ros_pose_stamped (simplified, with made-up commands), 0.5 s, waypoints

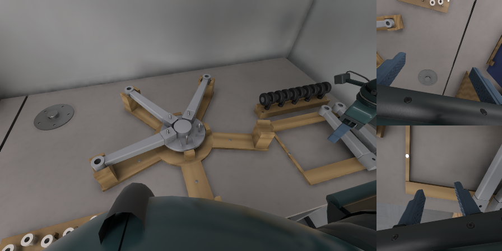R 299 -523 126, 0 1 -100, 39 -92 0, 51. L 386 388 424, 0 0 -100, 0 100 0, 110. Base. Head -15 49. Camera 104 -20 525, 63 -17 -76, -26 -97 0
right_pose: {position: {x: 0.2995, y: -0.5225, z: 0.1262}, orientation: {x: -0.980, y: -0.197, z: 0.000, w: 0.003}}
right_gripper: {position: 0.0511}
left_pose: {position: {x: 0.3857, y: 0.3884, z: 0.4244}, orientation: {x: 0.000, y: 1.000, z: 0.000, w: 0.000}}
left_gripper: {position: 0.1100}
base: {forward: 0.0000, left: 0.0000, turn_left: 0.000}
head: {pan: -0.261, tilt: 0.857}

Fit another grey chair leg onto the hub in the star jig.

right_pose: {position: {x: 0.2642, y: -0.6415, z: 0.1050}, orientation: {x: -1.000, y: -0.024, z: 0.002, w: 0.000}}
left_pose: {position: {x: 0.3859, y: 0.3885, z: 0.4239}, orientation: {x: 0.000, y: 1.000, z: 0.000, w: 0.000}}
base: {forward: -0.0002, left: 0.0000, turn_left: 0.000}
head: {pan: -0.258, tilt: 0.854}
